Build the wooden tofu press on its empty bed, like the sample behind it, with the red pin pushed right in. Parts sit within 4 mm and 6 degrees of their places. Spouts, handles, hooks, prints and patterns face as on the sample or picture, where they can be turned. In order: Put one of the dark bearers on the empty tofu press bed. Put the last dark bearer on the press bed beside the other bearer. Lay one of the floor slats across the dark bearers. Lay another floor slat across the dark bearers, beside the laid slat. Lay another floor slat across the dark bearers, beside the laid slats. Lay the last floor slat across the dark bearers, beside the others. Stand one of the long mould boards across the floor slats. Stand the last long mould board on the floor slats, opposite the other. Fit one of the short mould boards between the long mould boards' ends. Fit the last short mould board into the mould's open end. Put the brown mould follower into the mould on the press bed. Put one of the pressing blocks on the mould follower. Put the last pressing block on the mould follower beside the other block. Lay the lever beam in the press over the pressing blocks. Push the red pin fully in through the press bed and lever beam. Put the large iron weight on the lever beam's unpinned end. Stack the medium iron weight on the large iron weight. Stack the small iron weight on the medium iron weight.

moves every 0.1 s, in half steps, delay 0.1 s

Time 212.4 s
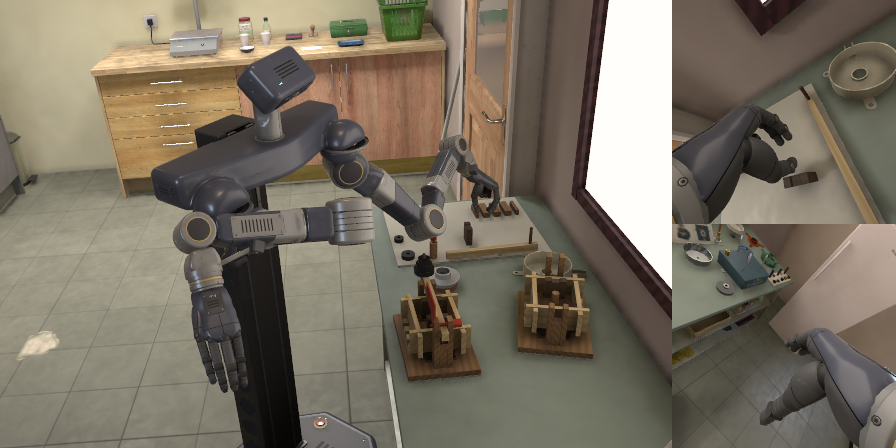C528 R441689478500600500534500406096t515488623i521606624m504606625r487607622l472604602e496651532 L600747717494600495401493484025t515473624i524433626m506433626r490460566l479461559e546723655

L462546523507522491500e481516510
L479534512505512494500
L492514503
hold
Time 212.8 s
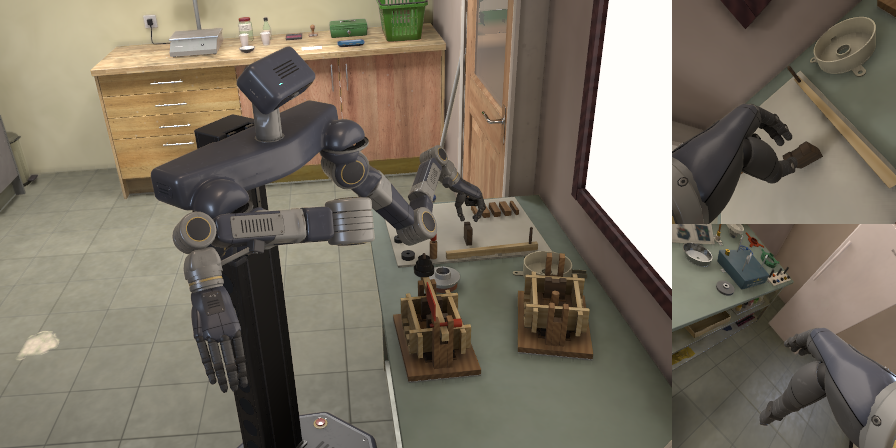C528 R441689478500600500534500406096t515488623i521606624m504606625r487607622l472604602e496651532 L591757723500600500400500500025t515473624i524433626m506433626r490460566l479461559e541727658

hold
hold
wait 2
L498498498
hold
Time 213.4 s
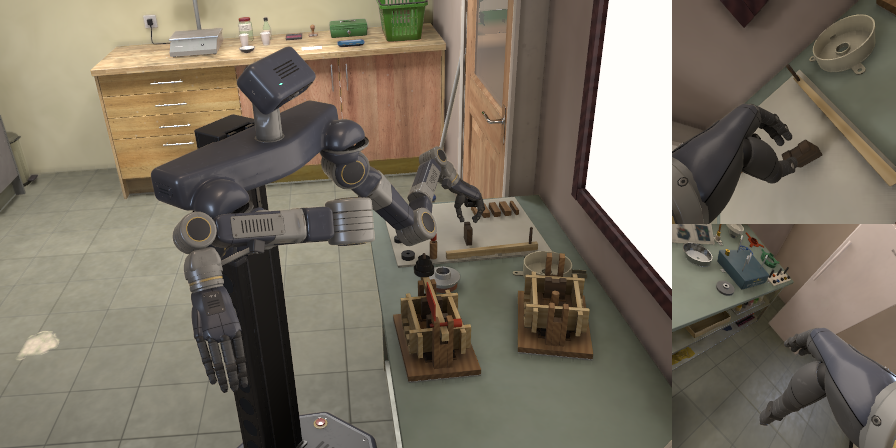C528 R441689478500600500534500406096t515488623i521606624m504606625r487607622l472604602e496651532 L591758723500600500400500500025t515473624i524433626m506433626r490460566l479461559e541727658

hold
hold
L496506500500502500500t500503500i500497500m500497500
L496516500
L498524502498500500500
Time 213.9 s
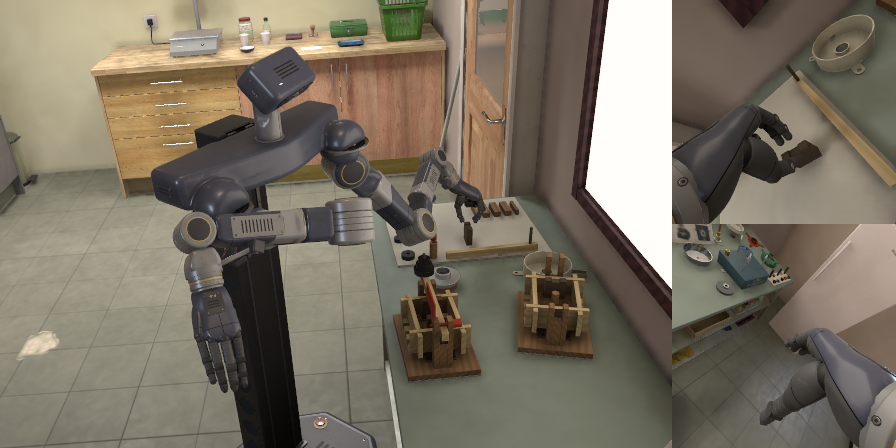C528 R441689478500600500534500406096t515488623i521606624m504606625r487607622l472604602e496651532 L591758723500600500400500501026t515474624i524432626m506433626r490460566l479461559e541727658

L498526502
L498524500500500500500
L498520500
hold
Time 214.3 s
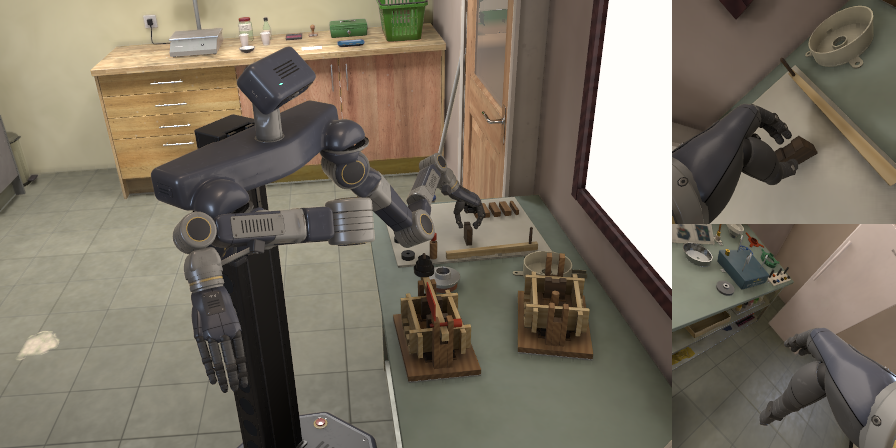C528 R441689478500600500534500406096t515488623i521606624m504606625r487607622l472604602e496651532 L591764723500600499400500501031t515476624i524430626m506430626r490460566l479461559e540728658

L496500500
hold
hold
Lt500495500i500506500m500505500
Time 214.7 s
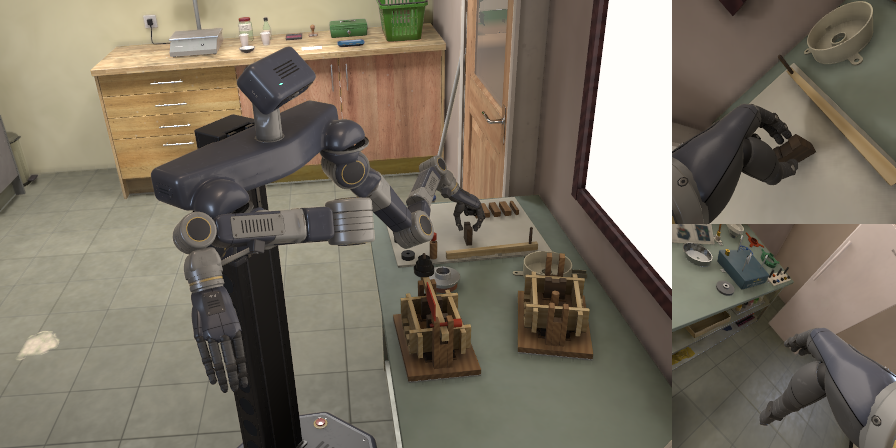C528 R441689478500600500534500406096t515488623i521606624m504606625r487607622l472604602e496651532 L591765723500600500400500501031t515476624i524430626m506430626r490460566l479461559e539728657

Lt500494500i500507500
Li500507500m500506500
Lt500495500i500507500m500506500
Lt500496500i500507500m500506500
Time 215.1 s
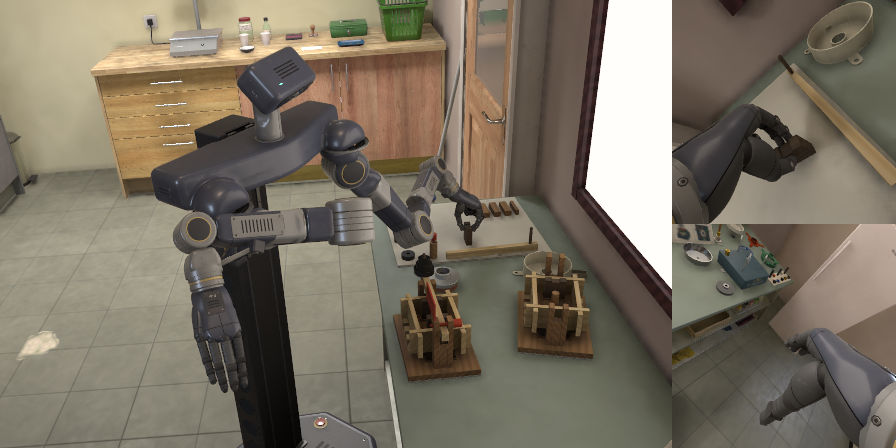C528 R441689478500600500534500406096t515488623i521606624m504606625r487607622l472604602e496651532 L591765723500600500400500501019t515471624i524437626m506436626r490460566l479461559e539728657

Lt500499500i500503499m500506500
Lt500496499i499504499m500502499
Lt501487496i499507497m500504497r500500498l500500498
Lt502479493i498510497m499507496r500500497
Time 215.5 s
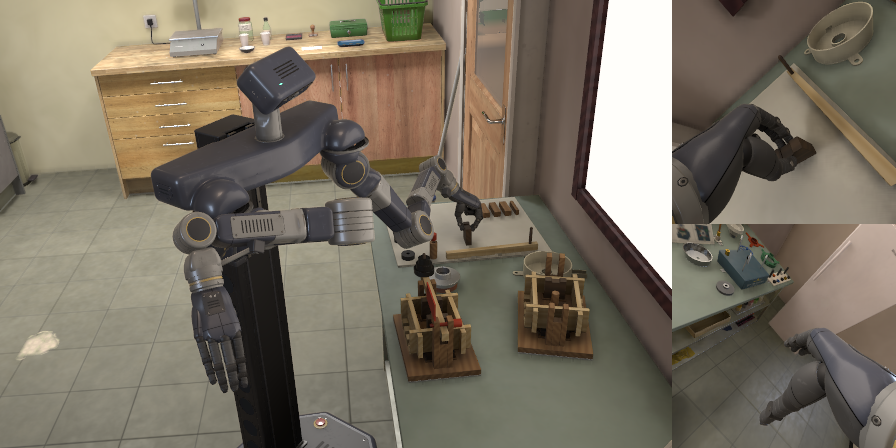C528 R441689478500600500534500406096t515488623i521606624m504606625r487607622l472604602e496651532 L591765723500600500400500501016t515471625i524440626m506440626r490460566l479461559e539728657

Lt502478493i498511496m499509496l501500497
Lr500500497
L498488500t503480493i498512496r500500497l501499498
L498476500l500500498
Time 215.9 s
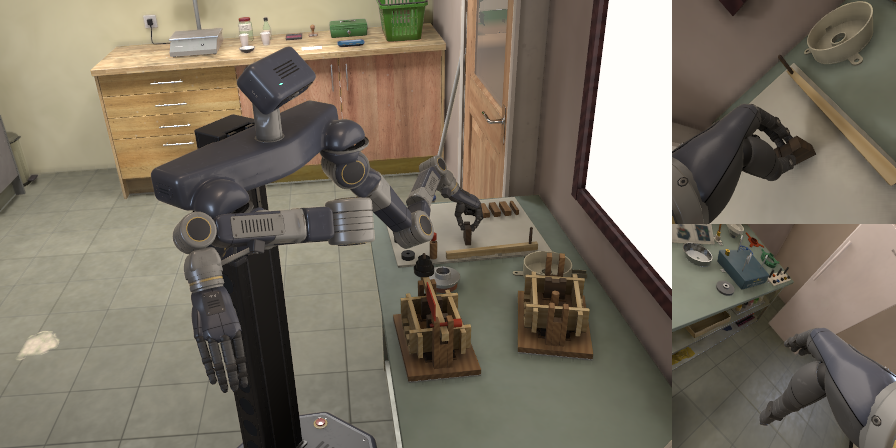C528 R441689478500600500534500406096t515488623i521606624m504606625r487607622l472604602e496651532 L591765723500600500400500501014t514469624i523440626m506440625r490460562l479461556e539728657

L498460500r500500497l500500498
L498452500
L498466500r500500497l500499498
hold
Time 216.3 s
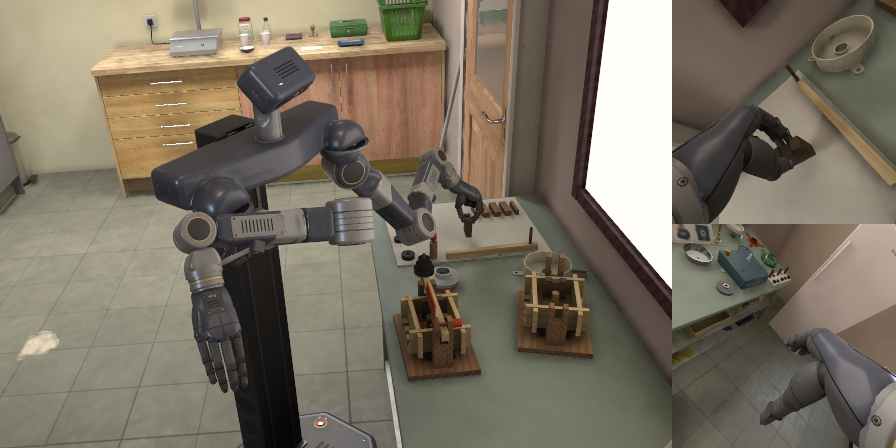C528 R441689478500600500534500406096t515488623i521606624m504606625r487607622l472604602e496651532 L591757723500600500400500501014t515469624i523440626m506440625r491460559l479460554e541727658

L496498500
Lr499499498l500499498
L500494498
L515474487500496502500
L535452473498492504500r500498499
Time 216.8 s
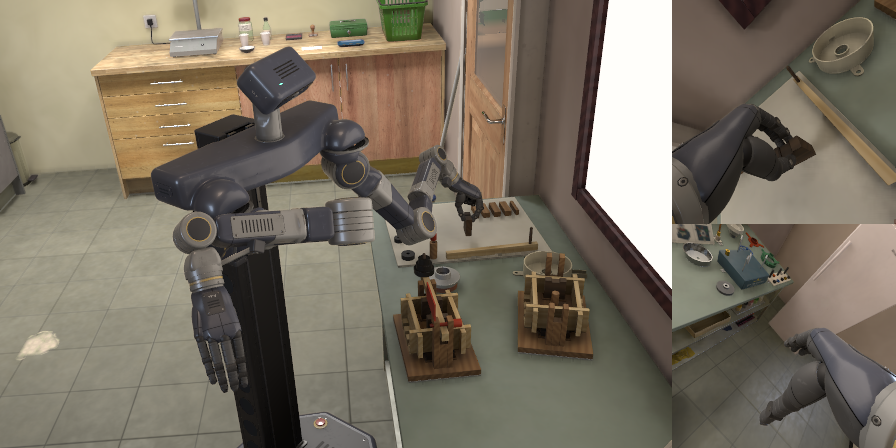C528 R441689478500600500534500406096t515488623i521606624m504606625r487607622l472604602e496651532 L591756723500600500400500501014t515469624i523440626m506440625r490459557l478459551e541726658

L552440460495486506500
L563438451493482507500
L569438448493478507500
L569442448495478508500e539462469
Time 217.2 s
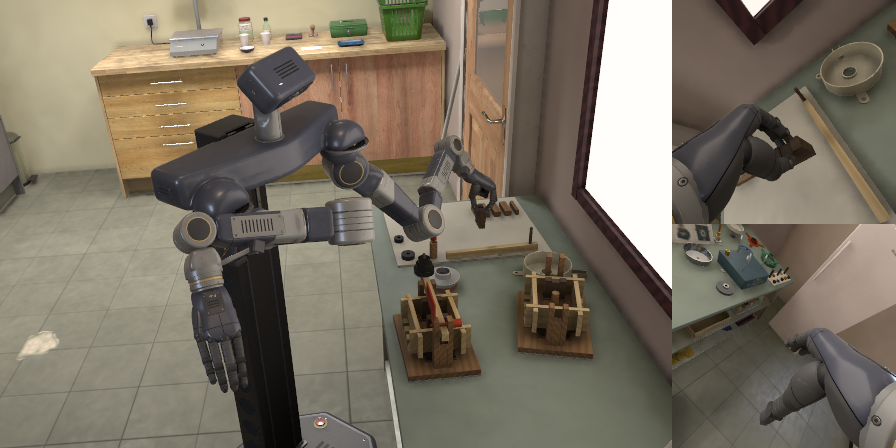C528 R441689478500600500534500406096t515488623i521606624m504606625r487607622l472604602e496651532 L602745715495600496401495491014t515469624i523440626m506440625r490458556l478459551e547722655

L563446441495478508500
L558448433495478508500
L551452424497476508500
L544456418497476506500
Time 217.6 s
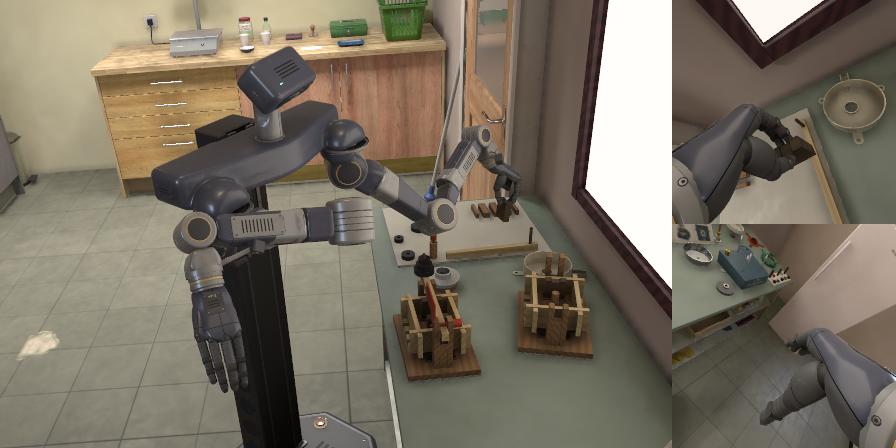C528 R441689478500600500534500406096t515488623i521606624m504606625r487607622l472604602e496651532 L617733701490599491404488475014t515469624i523440626m506440625r490457556l478459551e555714648

L534460411500476504500
L524464406500476504500
L517470403499476506500
L511474401502474504500
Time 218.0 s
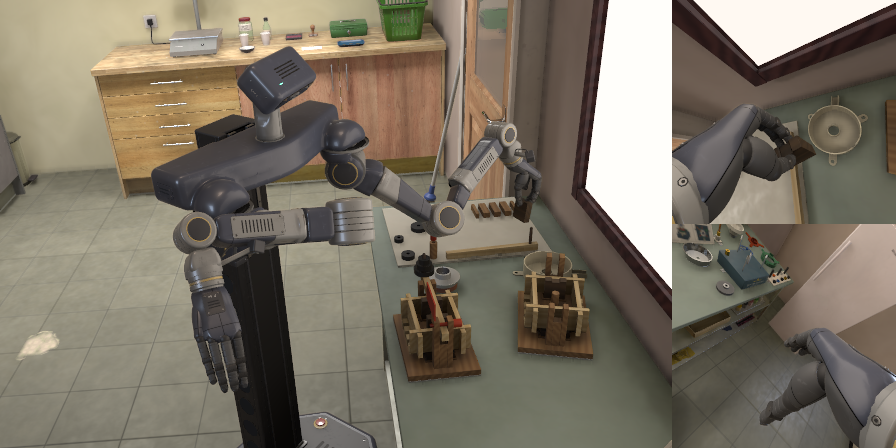C528 R441689478500600500534500406096t515488623i521606624m504606625r487607622l472604602e496651531 L625724681488599488411484457014t515469624i523440626m506440625r490457556l478459551e557711637

L505478398502474502500
L501482398502474502500
L499484398504472500500
L499490396506472501500
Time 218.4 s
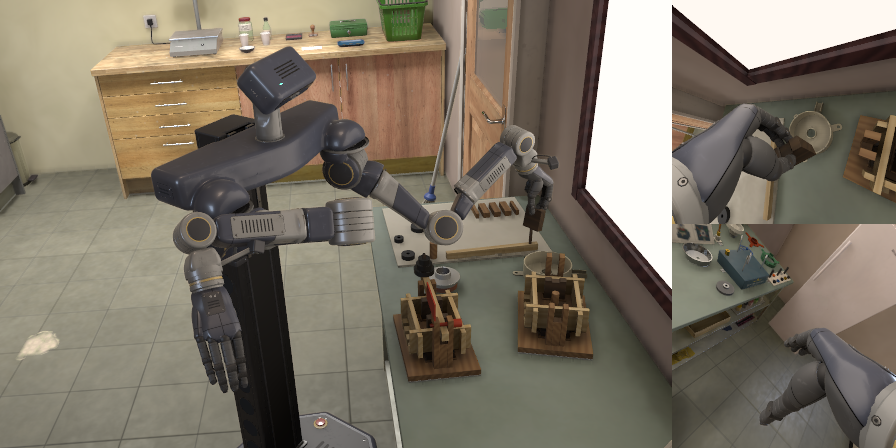C528 R441689478500600500534500406096t515488623i521606624m504606625r487607622l472604602e496651532 L626720658488598488422483440014t515469624i523440626m506440625r490457556l478459551e555710624

L499496396506472501500
L499502396506472499500
L497510397506470497500
L495518399507470495500
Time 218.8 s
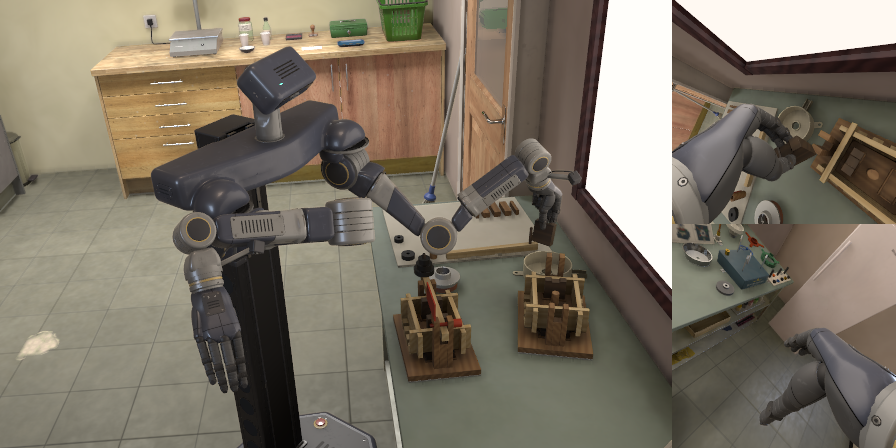C528 R441689478500600500534500406096t515488623i521606624m504606625r487607622l472604602e496651531 L627719635491599490437487424014t515469624i523440626m506440625r490457556l478459551e550709613

L495528401507470495500
L495534403507470495500
L494542407507468493500
L496552415507468491500
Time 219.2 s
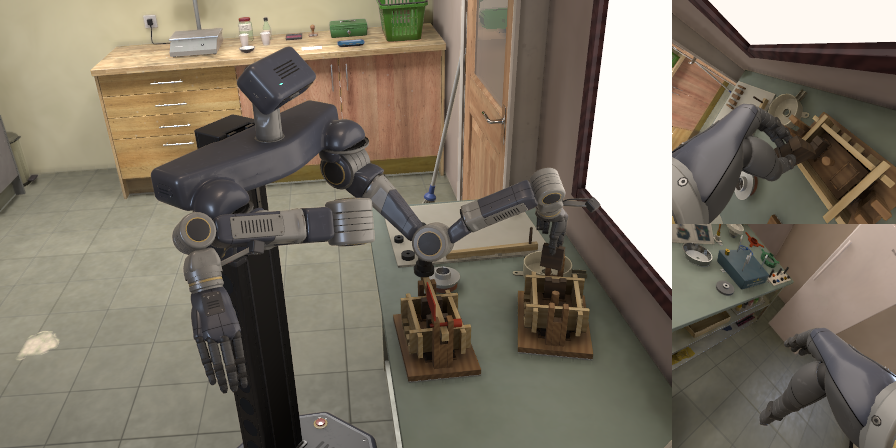C528 R441689478500600500534500406096t515488623i521606624m504606625r487607622l472604602e496651531 L626725613497600495456494411014t515469624i523440626m506440625r490457556l478459551e546708604

L495568441505472492500
L497580472505478494500
L499574492502488496500
L500554500
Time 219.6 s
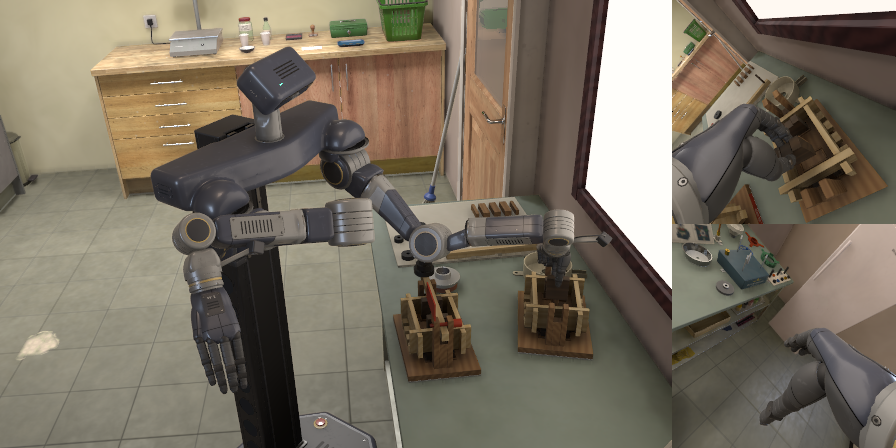C528 R441689478500600500534500406096t515488623i521606624m504606625r487607622l472604602e496651531 L625740599503600500475501403014t515469624i523440626m506440625r490457556l478459551e544706600

L498526502
L498506502
L498498502
hold
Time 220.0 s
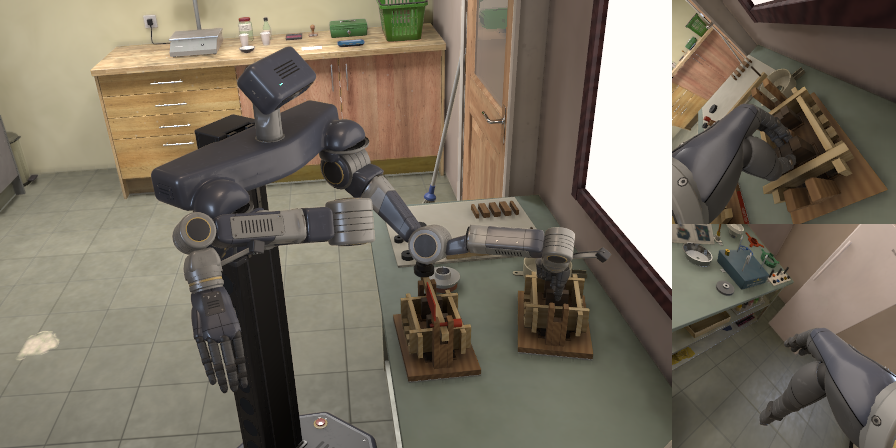C528 R441689478500600500534500406096t515488623i521606624m504606625r487607622l472604602e496651531 L625748599504600500477501403014t515469624i523440626m506440625r490457556l478459551e544707601

Lr500502501
hold
hold
Lr500502501
hold
Lr500502501
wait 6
L498498504
hold
hold
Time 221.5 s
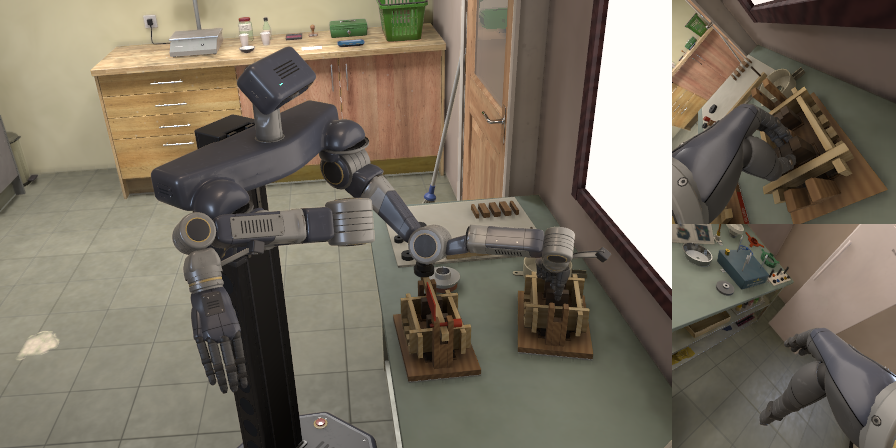C528 R441689478500600500534500406096t515488623i521606624m504606625r487607622l472604602e496651531 L625748599504600500477501403014t515469624i523440626m506440625r490462558l478459551e544707601

hold
L498504502500498498500
L498510502
L498512502
L498510502
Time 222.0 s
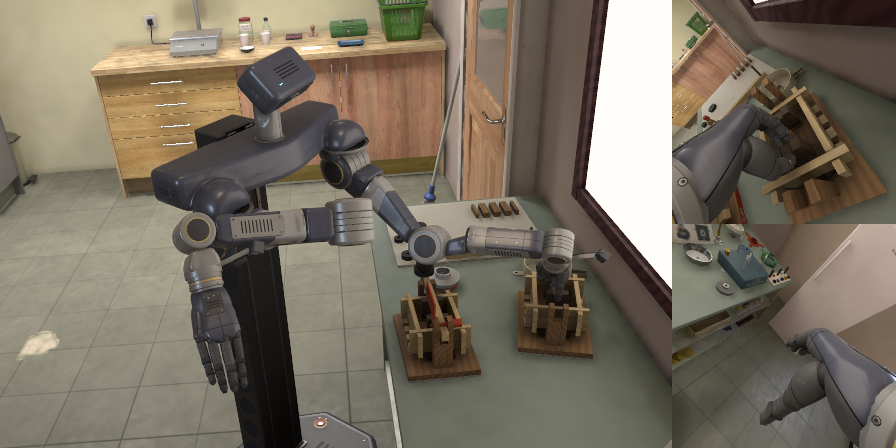C528 R441689478500600500534500406096t515488623i521606624m504606625r487607622l472604602e496651531 L626749599504600500477501403014t515469624i523440626m506440625r490462558l478459551e544708601

L498508502
L498506502
hold
L498500500
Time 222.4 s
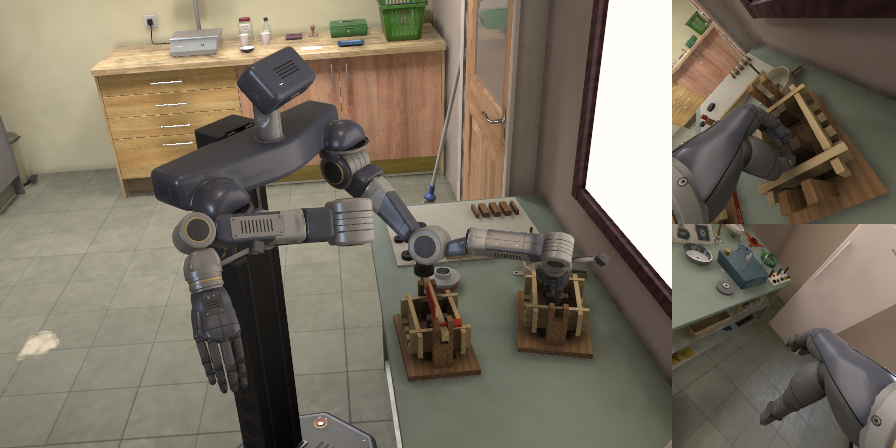C528 R441689478500600500534500406096t515488623i521606624m504606625r487607622l472604602e496651531 L626751599504600500477501403014t515469624i523440626m506440625r490462558l478459551e544708602

hold
hold
Lt502485495i499509497m500507497
L498498502t501495499i500503499m500502499
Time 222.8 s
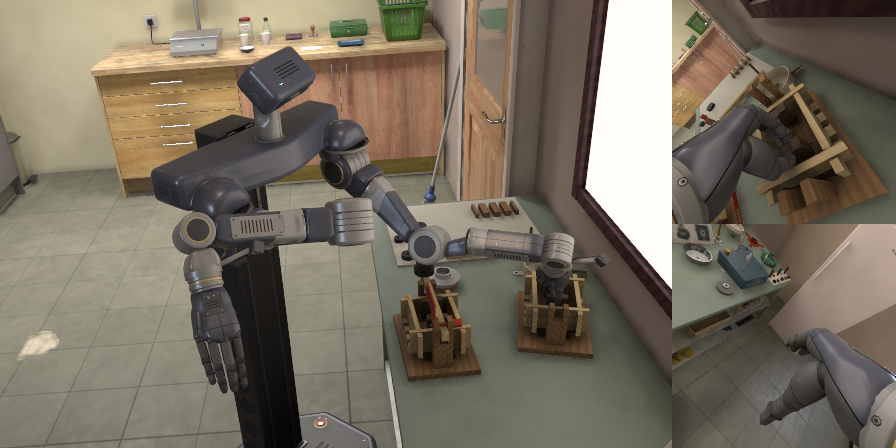C528 R441689478500600500534500406096t515488623i521606624m504606625r487607622l472604602e496651531 L626752599504600500477501403014t515469624i523440626m506440625r490462558l478459551e544708602

Lt500501500i500499500m500499500
Lt500502500i499498500m500498500
Lt500503500i499497500m500497500
Lt500504500i500496500m500496500
Li500494500m500496500r500499504l500500503
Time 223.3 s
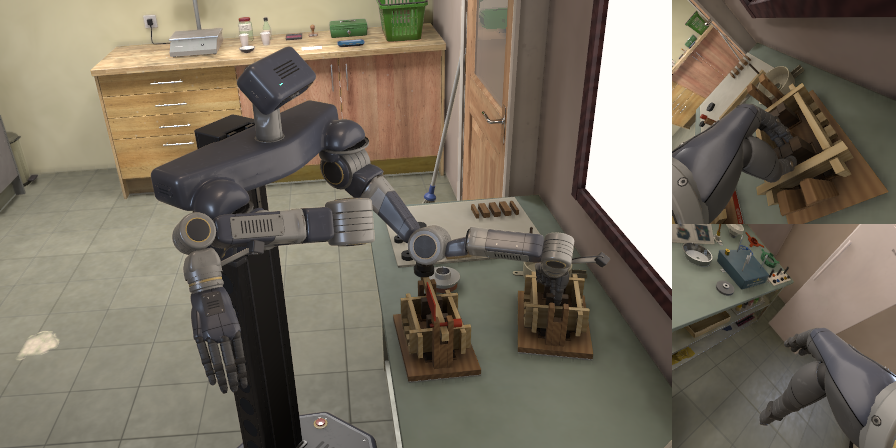C528 R441689478500600500534500406096t515488623i521606624m504606625r487607622l472604602e496651531 L626751599504600500477501403019t515471624i523438626m506437625r490462558l478459551e544708602

Lt500501500i500496499r500500503l500501503
Li500498499r500498505l501502506
Lr500499504
Lr500500503l500500503
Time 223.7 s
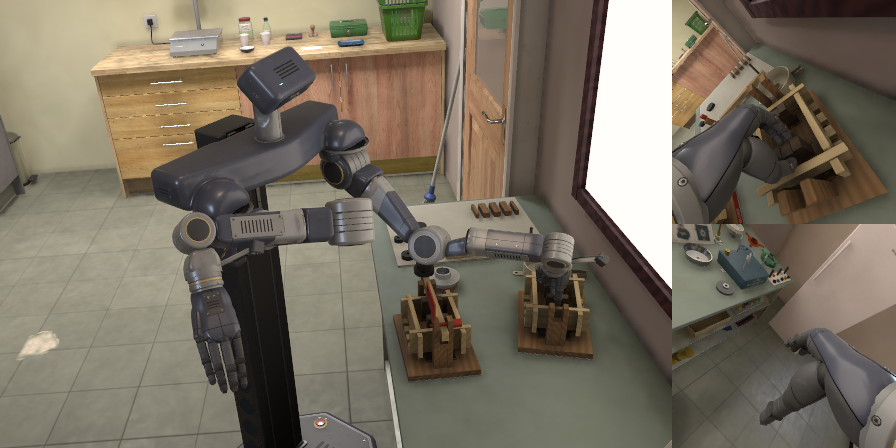C528 R441689478500600500534500406096t515488623i521606624m504606625r487607622l472604602e496651531 L626751599504600500477501403025t515474624i523433625m506433625r490461561l478460555e544708602

L498498504r500500502l500500502
Ll500500502
Lr500499501
L500498502r500499501
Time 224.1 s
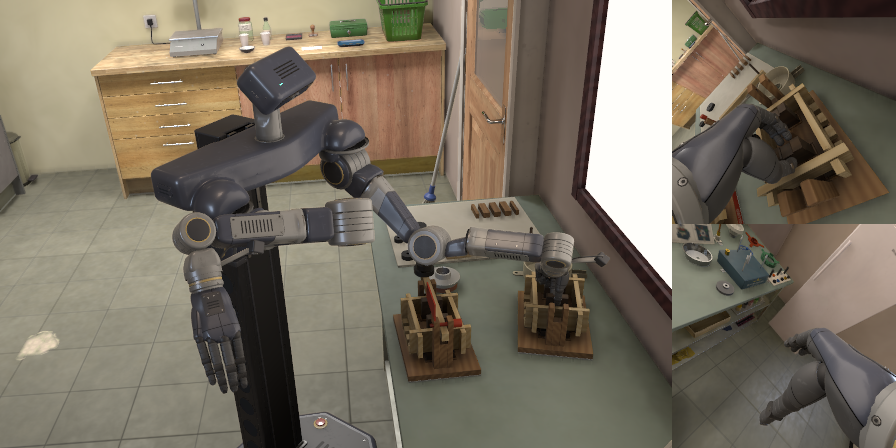C528 R441689478500600500534500406096t515488623i521606624m504606625r487607622l472604602e496651531 L626751600504600500477501403026t515473624i523433625m506433625r490460565l479460559e544708602

L498490502
L498476504
L501458506500498502500
L503442512498498504500e515470491
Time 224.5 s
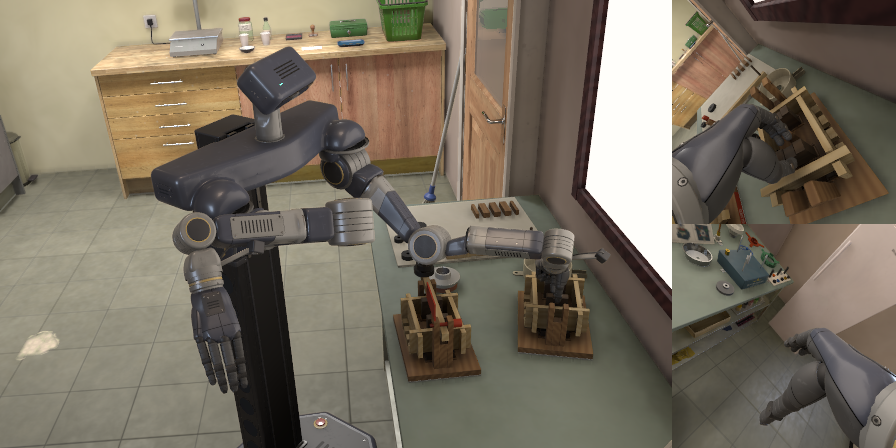C528 R441689478500600500534500406096t515488623i521606624m504606625r487607622l472604602e496651531 L626748600504600500478501403026t515473624i523433625m506433625r490460566l479460559e544708602

L496432518496502504500
L488430519498508504500
L485438513502514498500
L483454507505514494500
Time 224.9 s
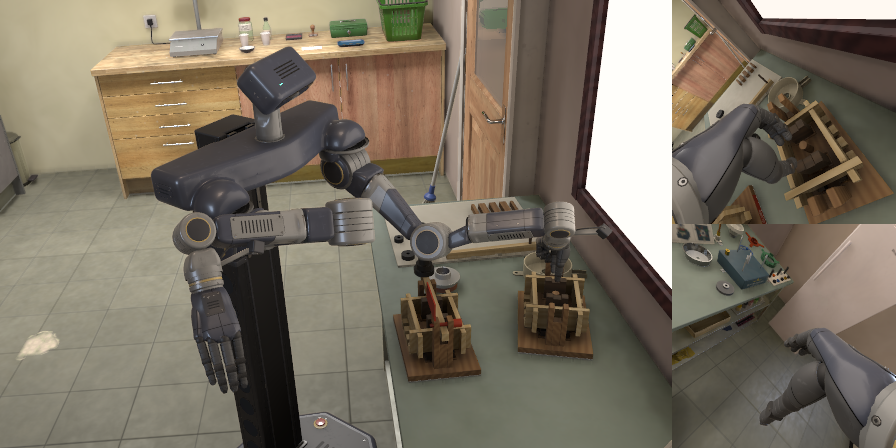C528 R441689478500600500534500406096t515488623i521606624m504606625r487607622l472604602e496651531 L625733603502600498474499403026t515473624i523433625m506433625r490460566l479460559e545705600

L488476503504508496500
L494492499502504498500
hold
hold
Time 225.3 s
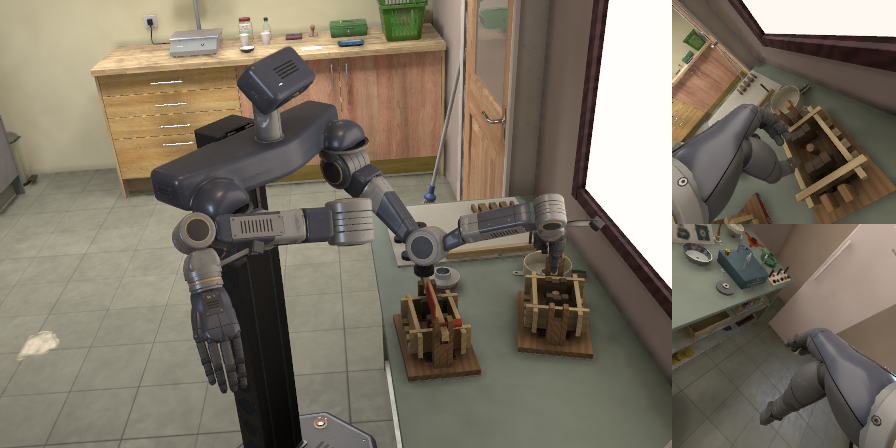C528 R441689478500600500534500406096t515488623i521606624m504606625r487607622l472604602e496651531 L623729603504600500468502405026t515473624i523433625m506433625r490460566l479460559e542707600

hold
hold
B500500503
B499501513
B499502528
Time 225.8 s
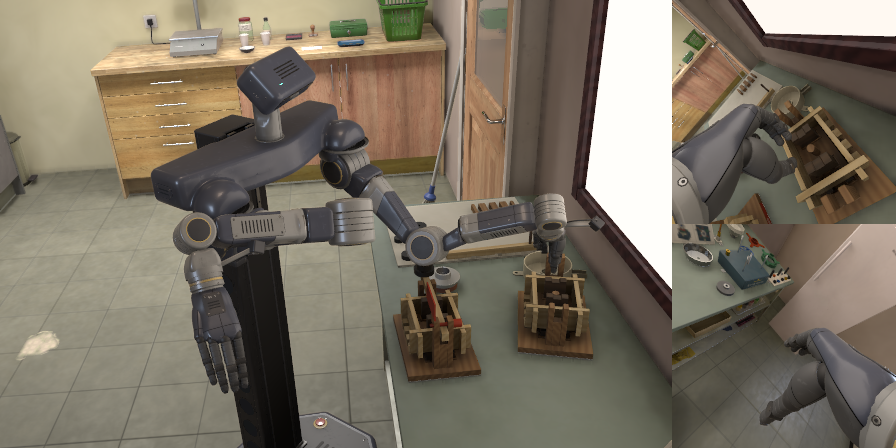C528 R442689478500600500535500406096t515488623i521606624m504606625r487607622l472604602e496651532 L623729605504600501469502405026t515473624i523433625m506433625r490460566l479460559e542708600

B498503541
B498504552
L499500506 B497505561
B497506568
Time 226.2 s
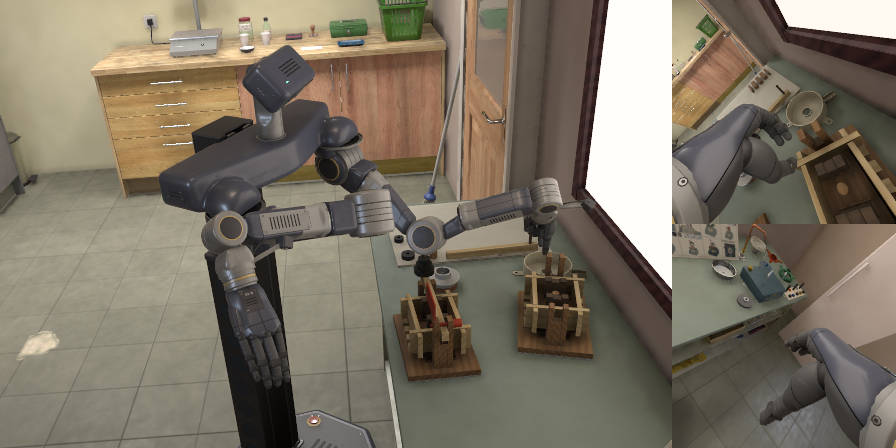C528 R461689480500600500547500412096t515488623i521606624m504606625r487607622l472604602e506651539 L623729631504600501483502402026t515473624i523433625m506433625r490460566l479460559e544708613

B497506571
B497505571
B497505567
B497505561
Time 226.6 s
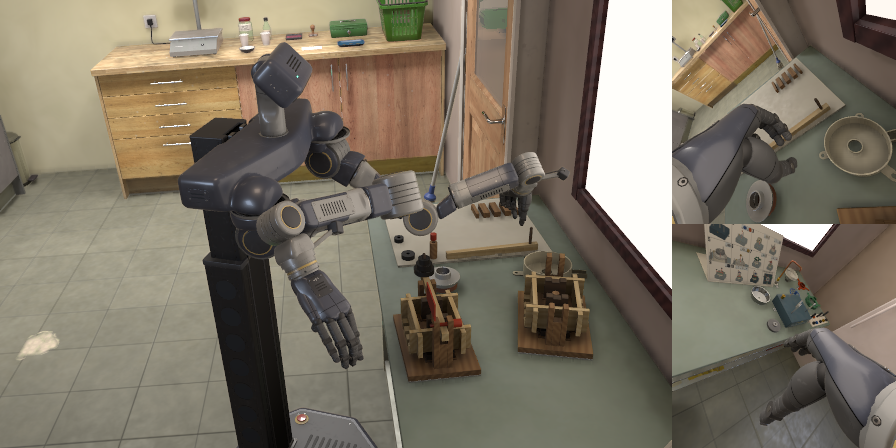C528 R490689490500600500565500424096t515488623i521606624m504606625r487607622l472604602e521651557 L616729672504600502504502400026t515473624i523433625m506433625r490460566l479460559e542708637

B498504552
B498503542
B499502529
B499501514
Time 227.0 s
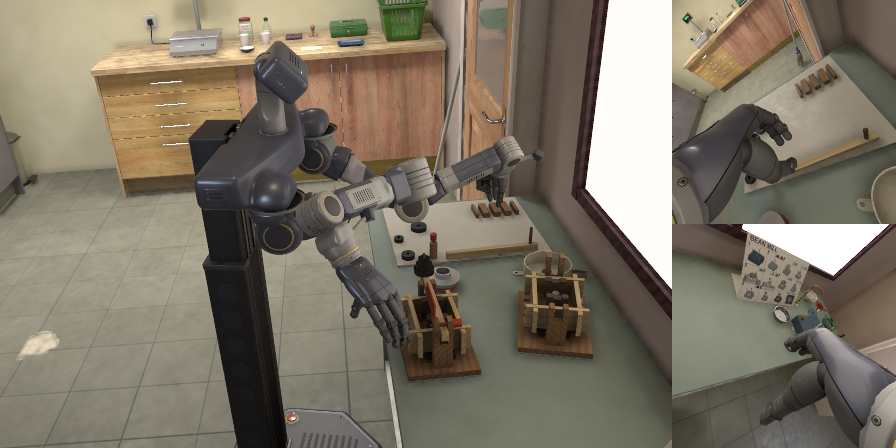C528 R509689500500600500576500435096t515488623i521606624m504606625r487607622l472604602e530651572 L605729699504600502519502402026t515473624i523433625m506433625r490460566l479460559e537708654

hold
hold
hold
hold
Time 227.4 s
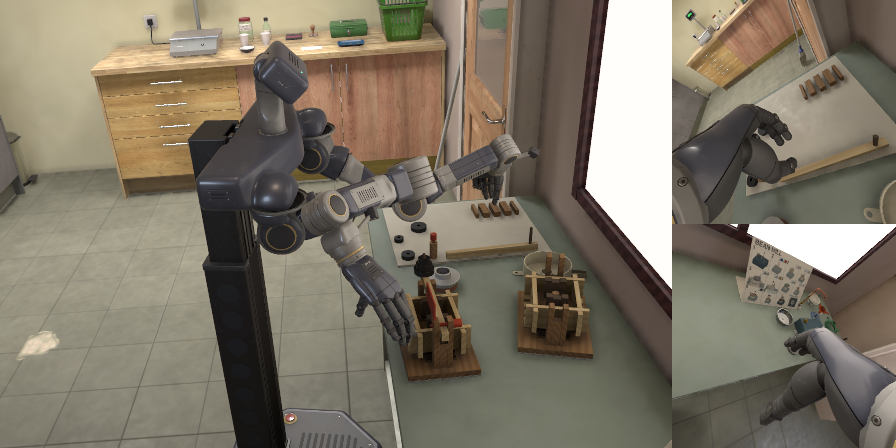C528 R510689501500600500577500436096t515488623i521606624m504606625r487607622l472604602e531651575 L604729701504600503521502402026t515473624i523433625m506433625r490460566l479460559e536708657

hold
L497532508502504500500
L495566512502508500500
L491588509502510500500
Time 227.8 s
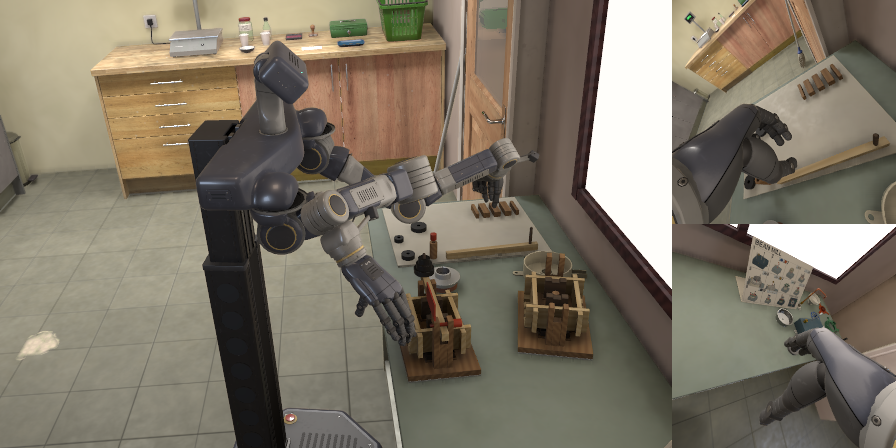C528 R510689501500600500577500436096t515488623i521606624m504606625r487607622l472604602e531651575 L604734702503600503518503402026t515473624i523433625m506433625r490460566l479460559e535709657

L491598505502510500500
L490602497498510502500
L488598495494508503500
L492582495493506505500
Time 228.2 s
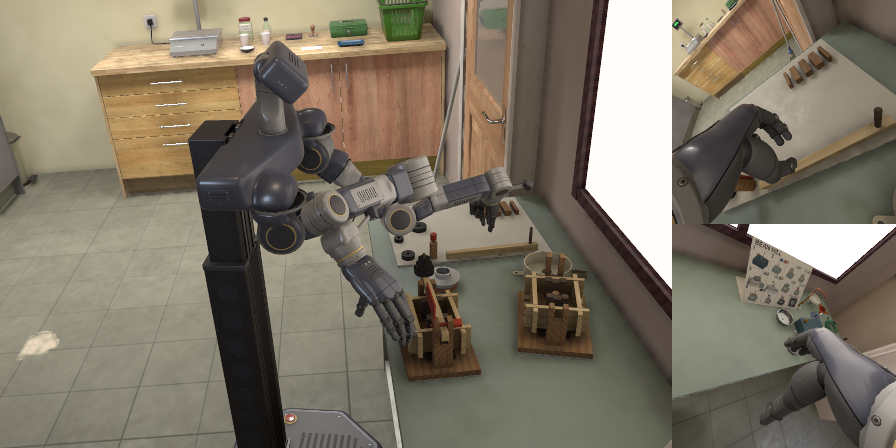C528 R510689501500600500577500436096t515488623i521606624m504606625r487607622l472604602e531651575 L602756702502600503511502401026t515473624i523433625m506433625r490460566l479460559e528719658

L494560499
L496532500
L498508500498500500500
hold
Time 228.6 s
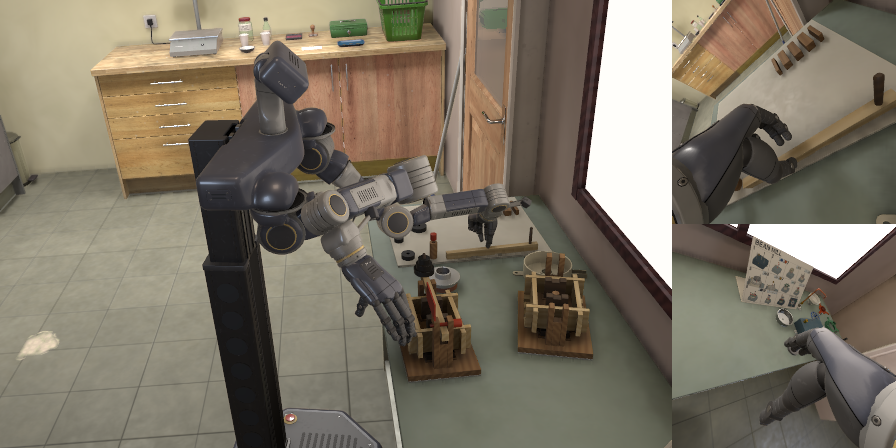C528 R510689501500600500577500436096t515488623i521606624m504606625r487607622l472604602e531651575 L602768702500600500509500400026t515473624i523433625m506433625r490460566l479460559e526721660

L498496500
L498500500t500502500i500498500m500498500
L498508500
L498514500
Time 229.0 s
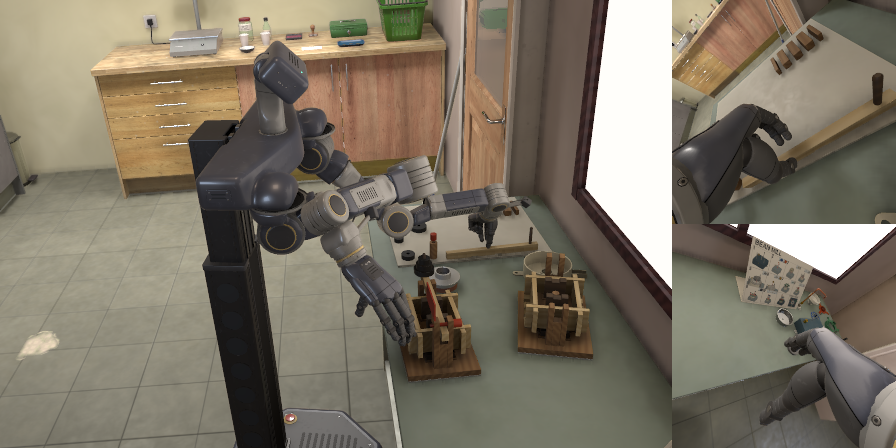C528 R510689501500600500577500436096t515488623i521606624m504606625r487607622l472604602e531651575 L602768702500600500509500400027t514474624i523432625m506432625r490460566l479460559e526721660

L498520500
L498524500
L498522500
L498516500
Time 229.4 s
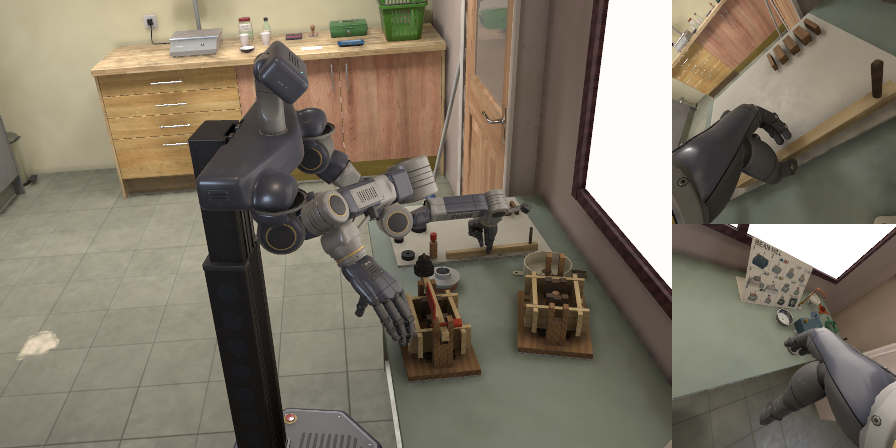C528 R510689501500600500577500436096t515488623i521606624m504606625r487607622l472604602e531651575 L602773702500600500509500400029t514475624i523431625m506431625r490460566l479460559e526722660

L496508500
hold
L498498500
hold
Lt501495500i500503500m500505500
Li500504500
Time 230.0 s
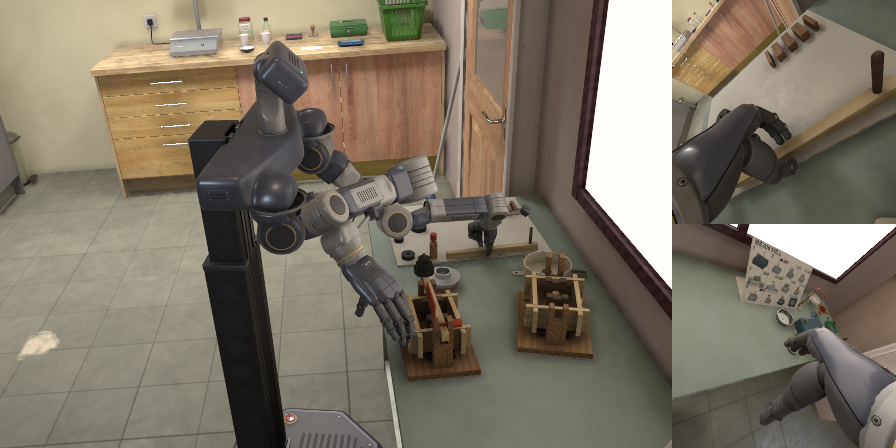C528 R510689501500600500577500436096t515488623i521606624m504606625r487607622l472604602e531651575 L602774701500600500509500400029t514475624i523431625m506431625r490460566l479460559e526722660

Lt501495500i500504500m500505500
Lt500496500i500504500m500506500
Lt500496500i500504500m500505500
Lt500496500i500504500m500506500
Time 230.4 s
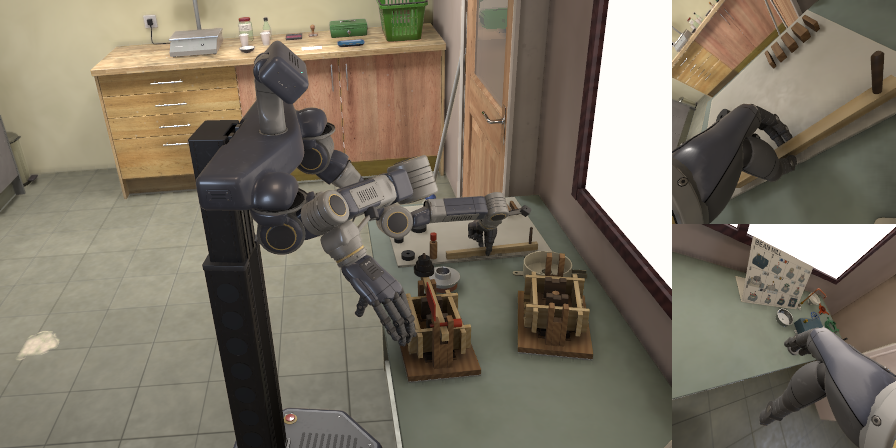C528 R510689501500600500577500436096t515488623i521606624m504606625r487607622l472604602e531651575 L602774702500600500509500400019t515470624i523435625m506437626r490460566l479460559e526722661

Lt500501500i500505500m500500499
Li500505500m500500499
Li500505500
Lt501488497i500503499m500506498r500500499
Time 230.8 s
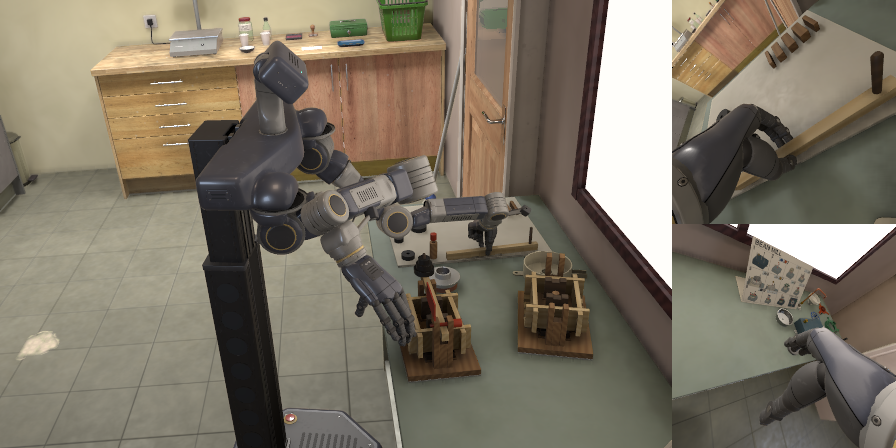C528 R510689501500600500577500436096t515488623i521606624m504606625r487607622l472604602e531651575 L602774702500600500509500400016t515470625i524440626m506439625r490460566l479460559e526722661

Lt502478493i499506497m500510496r500500497l500500498
Lt503471489i498509495m499513494
Lt502474490i498511495r500500497l501500497
L498490500r500500497
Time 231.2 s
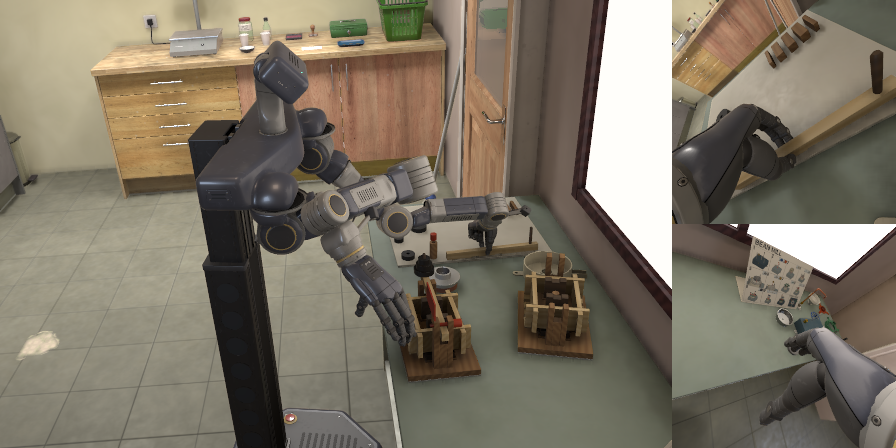C528 R510689501500600500577500436096t515488623i521606624m504606625r487607622l472604602e531651575 L602774701500600500509500400012t515467624i524440625m507441625r490460564l479460558e526722661

L498478500l501499498
L498460500r500500497l500500498
L498450500
L498466500r499500497l500500498
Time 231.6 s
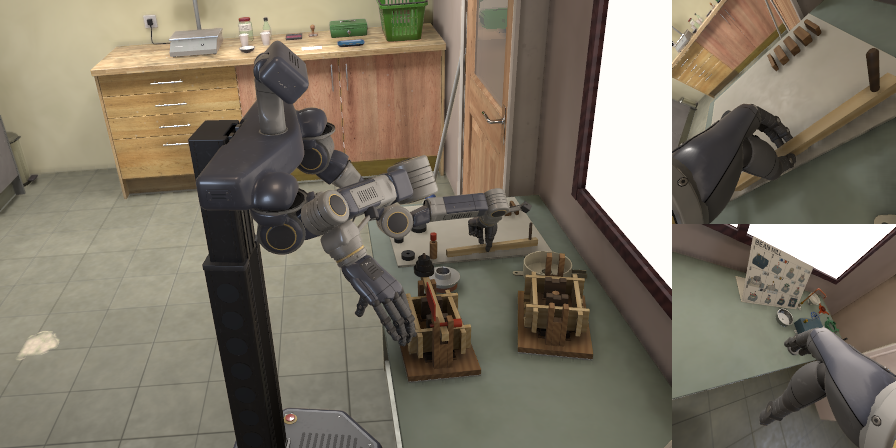C528 R510689501500600500577500436096t515488623i521606624m504606625r487607622l472604602e531651575 L602770701500600500509500400012t515467624i524440625m506441625r491460561l479460555e526722660

L498488502
Lr500499498l500499498
hold
L498494496502502500500
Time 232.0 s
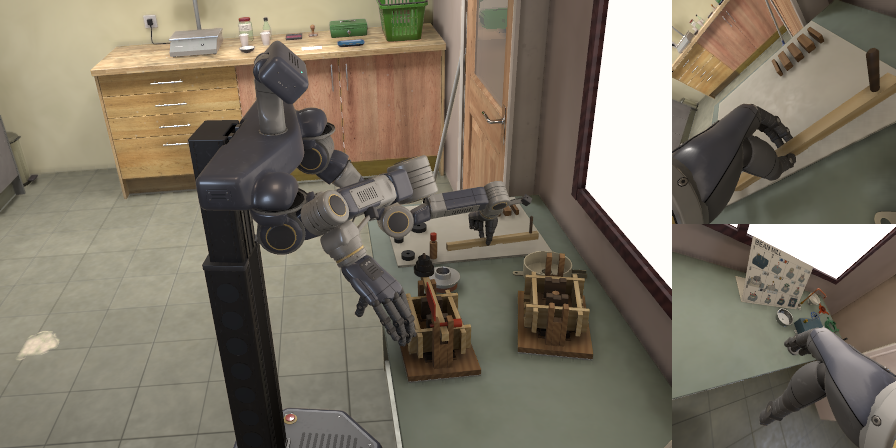C528 R510689501500600500577500436096t515488623i521606624m504606625r487607622l472604602e531651575 L602766702500600500509500400012t515467624i524440625m506441625r490460558l479460553e526721660

L502472482500512500500m500513494r499499499l500499498
L505450464500524498500
L508438453500532498500
L509436449498536498500r500498499e492500473
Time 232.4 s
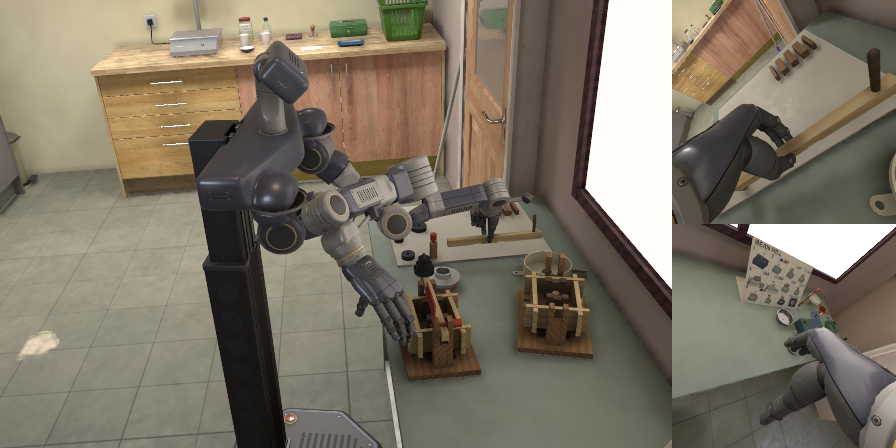C528 R510689501500600500577500436096t515488623i521606624m504606625r487607622l472604602e531651575 L603760698500600500500500400012t515467624i524441625m506441625r490458557l478458551e525722658

L511438449498536498500
L511440449498536498500
L513444445500538498500
L515448443500538498500
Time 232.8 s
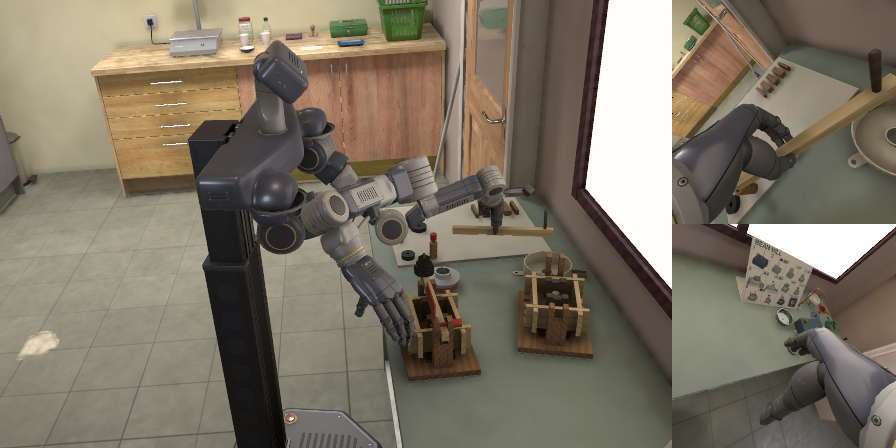C528 R510689501500600500577500436096t515488623i521606624m504606625r487607622l472604602e531651575 L605746686502600499472499404012t515467624i524441625m507441625r490457556l478458551e523722652

L517452439500536498500
L520458437500536498500
L524462436500538498500
L524468436500538498500
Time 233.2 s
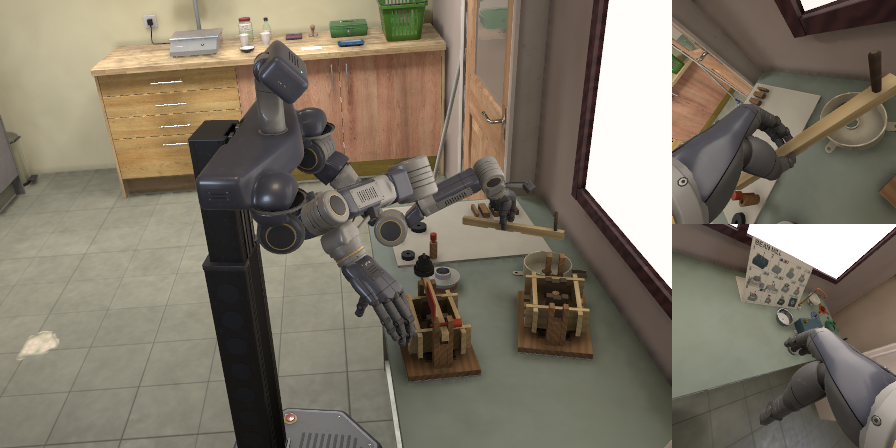C528 R510689501500600500577500436096t515488623i521606624m504606625r487607622l472604602e531651575 L609736672503600499446500416012t515467624i524441625m507441625r490457556l478458551e523721649

L524474436500536498500
L526478436500536498500
L526480436500538498500
L526482434500538498500
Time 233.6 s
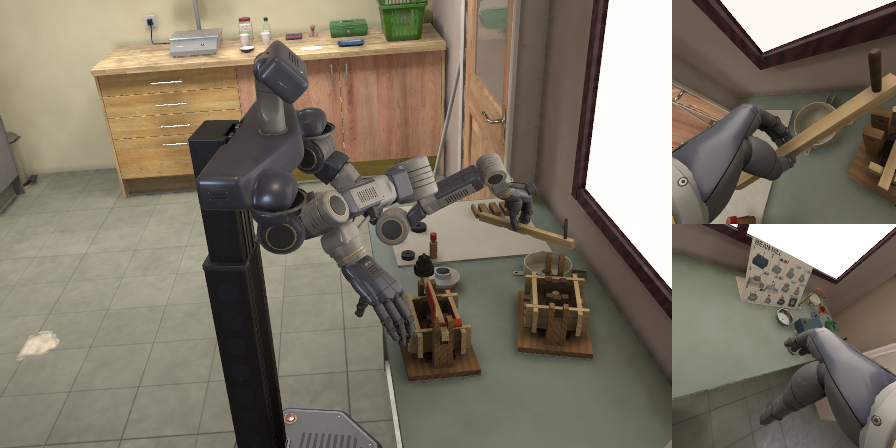C528 R510689501500600500577500436096t515488623i521606624m504606625r487607622l472604602e531651575 L615730658503600499424501435012t515467624i524441625m507441625r490457556l478458551e525718646

L524486434500536498500
L522488436502536498500
L522490436502538498500
L520492436500538500500
